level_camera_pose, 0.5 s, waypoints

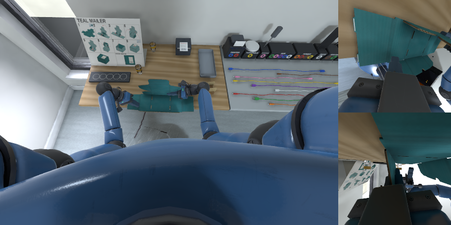R 1 730 434, -89 44 12, -2 23 -97, 7. L -209 740 353, 56 83 1, 83 -56 -2, 0. Base. Camera 1562, 0 93 37, 100 0 0
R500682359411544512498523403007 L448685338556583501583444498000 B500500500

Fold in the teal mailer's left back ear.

R500683363411545497498490400000 L449686364554584496584446498002
